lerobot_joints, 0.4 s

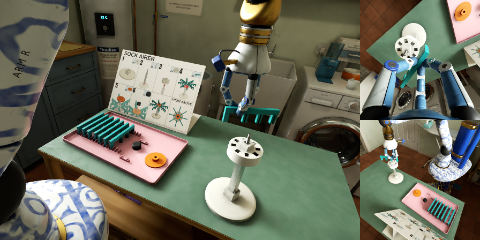R joints 8 23 -5 76 0 81 -63, 539 -107 292, 0 -4 -100, 64 77 -3, 5, tips 0 -14 146, 6 6 144, -6 6 144. Torso joints 520. Camera 128 -316 514, 61 60 -53, 73 -68 8
{"j1.pos": 8.1, "j2.pos": 22.8, "j3.pos": -5.0, "j4.pos": 76.3, "j5.pos": -0.2, "j6.pos": 80.5, "j7.pos": -62.9, "grip.pos": 3, "thumb_x.pos": 0.0, "thumb_y.pos": -13.8, "thumb_z.pos": 146.2, "index_x.pos": 5.6, "index_y.pos": 6.2, "index_z.pos": 144.1, "middle_x.pos": -6.3, "middle_y.pos": 6.2, "middle_z.pos": 143.7, "t1.pos": 520.4}

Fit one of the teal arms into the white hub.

{"j1.pos": 14.1, "j2.pos": 33.9, "j3.pos": -8.8, "j4.pos": 62.5, "j5.pos": 1.7, "j6.pos": 83.2, "j7.pos": -57.4, "grip.pos": 5, "thumb_x.pos": 0.0, "thumb_y.pos": 9.2, "thumb_z.pos": 132.2, "index_x.pos": -6.5, "index_y.pos": -12.7, "index_z.pos": 132.0, "middle_x.pos": 4.7, "middle_y.pos": -9.8, "middle_z.pos": 133.7, "t1.pos": 520.4}
